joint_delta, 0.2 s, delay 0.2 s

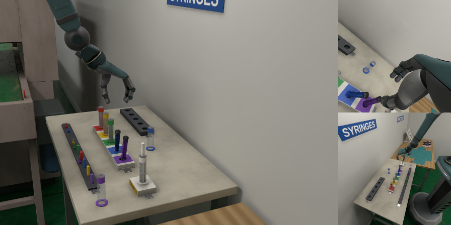R joints 26 25 133 -16 -3, 481 -193 233, 1 -4 -100, 91 -41 2, 45, tips 15 17 124, 24 77 125, 7 77 125. Torso joints 799. Base. Camera -145 -1120 597, 64 69 -34, 74 -67 3

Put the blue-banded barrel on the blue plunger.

R504582483453635493t500504500i500496500m500496500 B500500500
